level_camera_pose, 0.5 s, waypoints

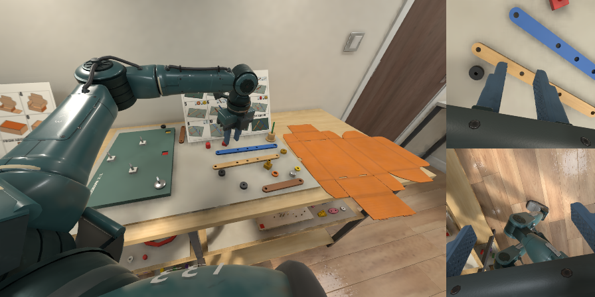R 482 315 -58, 0 100 0, 17 0 -99, 110. L 31 306 437, -10 98 15, 85 1 53, 32. Base. Camera 427, 0 63 78, 100 0 0
R620579236500600500517500401110 L508577359490598515585501553032 B500500500

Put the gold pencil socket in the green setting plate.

L538579352489598514579500561032
